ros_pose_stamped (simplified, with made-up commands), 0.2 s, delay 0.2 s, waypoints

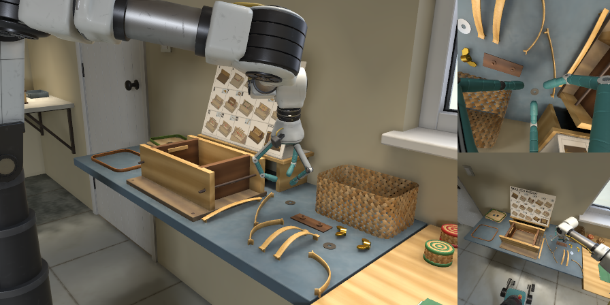R 618 -291 80, 13 10 -99, 24 96 13, 42, tips 0 -27 167, 24 14 167, -23 14 168. Base. Camera -230 -888 483, 69 66 -28, 69 -72 0
pose: {position: {x: 0.6183, y: -0.2913, z: 0.0799}, orientation: {x: 0.125, y: 0.989, z: 0.059, w: 0.060}}
gripper: {position: 0.0417}
thumb: {thumb_x: 0.0000, thumb_y: -0.0273, thumb_z: 0.1674}
index: {index_x: 0.0235, index_y: 0.0136, index_z: 0.1675}
middle: {middle_x: -0.0234, middle_y: 0.0138, middle_z: 0.1675}
base: {forward: 0.0000, left: 0.0000, turn_left: 0.000}

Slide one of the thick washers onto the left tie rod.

pose: {position: {x: 0.6431, y: -0.2883, z: 0.0799}, orientation: {x: 0.229, y: 0.971, z: 0.046, w: 0.040}}
gripper: {position: 0.0403}
thumb: {thumb_x: 0.0000, thumb_y: -0.0259, thumb_z: 0.1672}
index: {index_x: 0.0232, index_y: 0.0134, index_z: 0.1671}
middle: {middle_x: -0.0233, middle_y: 0.0135, middle_z: 0.1671}
base: {forward: -0.0001, left: -0.0005, turn_left: 0.000}
